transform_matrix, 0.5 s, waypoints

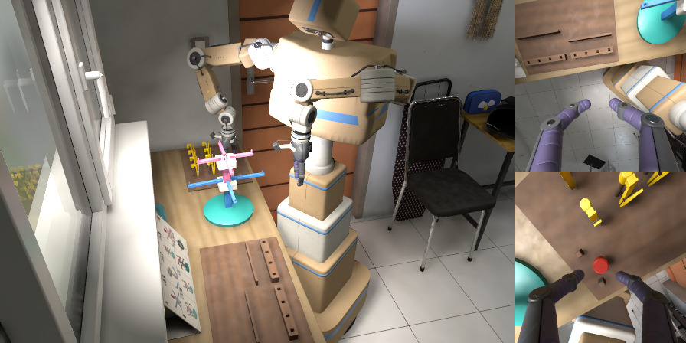R 120 -399 85, 0 -1 -100, -96 -26 0, 47, tips 0 -32 146, 0 32 147. L 356 119 350, 0 -1 -100, -72 -70 0, 27, tips 0 22 146, 0 -22 147. Base. Camera 1355 735 1177, -65 -51 -57, -62 79 -1
right matrix: 0.262 -0.965 -0.001 0.120 -0.965 -0.262 -0.005 -0.399 0.005 0.003 -1.000 0.085; gripper: 0.047; thumb: 0.000 -0.032 0.146; index: 0.000 0.032 0.147
left matrix: 0.695 -0.719 0.004 0.356 -0.719 -0.695 -0.005 0.119 0.007 0.001 -1.000 0.350; gripper: 0.027; thumb: 0.000 0.022 0.146; index: 0.000 -0.022 0.147
base: 0.000 0.000 0.000

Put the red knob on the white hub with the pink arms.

right matrix: 0.270 -0.963 0.000 0.119 -0.963 -0.270 0.000 -0.398 0.000 0.000 -1.000 0.042
left gripper: 0.028
